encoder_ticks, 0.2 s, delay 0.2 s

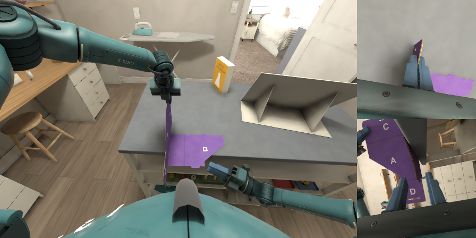R joints 33 54 -92 91 -146 -45 -81, 374 -118 1, 43 90 2, 1 1 -100, 32. L joints 112 14 -126 81 -84 53 65, 592 71 175, 38 -2 -93, -1 -100 2, 1. Torso joints 426. Base. Head 3 45. Camera 111 4 537, 71 4 -70, 5 -100 0
2426,2665,996,3084,388,1532,1122,32,3317,2212,616,2974,1093,2652,2790,1,426,0,0,2048,2080,2556

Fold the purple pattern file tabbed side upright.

2447,2639,988,3065,376,1546,1145,29,3317,2211,615,2974,1092,2652,2791,0,426,0,0,2048,2080,2555
